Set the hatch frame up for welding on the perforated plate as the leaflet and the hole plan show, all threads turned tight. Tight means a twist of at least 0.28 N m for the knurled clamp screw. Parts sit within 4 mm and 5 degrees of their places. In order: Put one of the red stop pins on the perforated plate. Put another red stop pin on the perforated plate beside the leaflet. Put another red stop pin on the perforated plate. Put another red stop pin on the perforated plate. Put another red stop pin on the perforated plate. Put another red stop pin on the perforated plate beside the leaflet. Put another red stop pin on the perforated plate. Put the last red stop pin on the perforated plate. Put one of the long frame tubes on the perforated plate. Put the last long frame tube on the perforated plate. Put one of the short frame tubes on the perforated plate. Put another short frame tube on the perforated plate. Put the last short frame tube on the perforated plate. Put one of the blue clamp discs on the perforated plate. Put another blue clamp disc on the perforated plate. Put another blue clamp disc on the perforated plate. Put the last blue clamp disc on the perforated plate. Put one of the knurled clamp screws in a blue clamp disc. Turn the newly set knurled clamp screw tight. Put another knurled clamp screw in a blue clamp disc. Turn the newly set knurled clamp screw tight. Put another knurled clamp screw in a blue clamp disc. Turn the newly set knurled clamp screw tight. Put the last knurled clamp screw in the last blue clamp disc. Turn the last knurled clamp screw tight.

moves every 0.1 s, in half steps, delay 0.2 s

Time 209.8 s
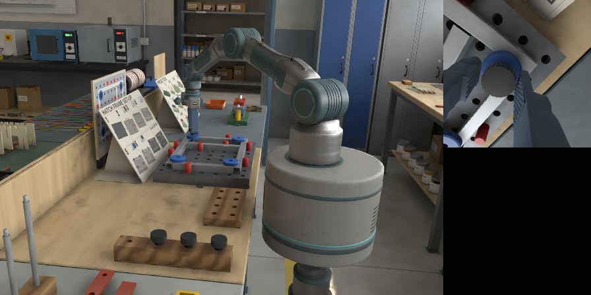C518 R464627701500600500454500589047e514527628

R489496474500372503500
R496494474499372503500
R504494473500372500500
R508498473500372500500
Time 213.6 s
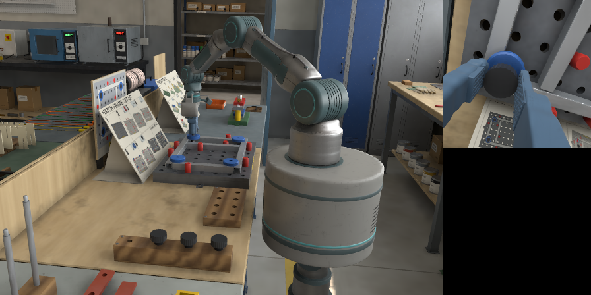C518 R465628692500600500471500404038e514518624

R489496515501628502500
R493496517501628501500
R497496519502630501500
R503496520502630501500
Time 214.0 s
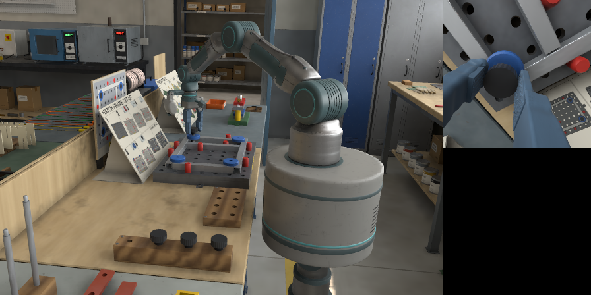C518 R462628695500600500408500462038e513522625

R507496520502628500500
R511496518502628500500
R515496515502628499500
R519496513502628499500
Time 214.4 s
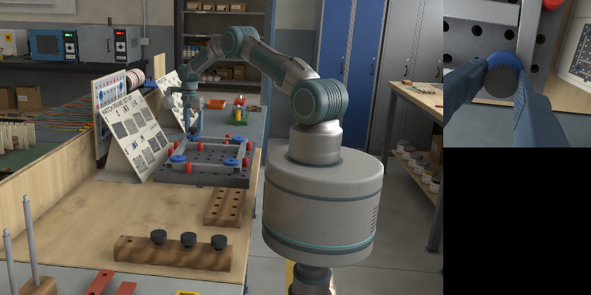C518 R462628699500600500412500548038e514526627

R522496509501628499500
R523496504501628498500
R525496501501624498500
R520496497500602498500
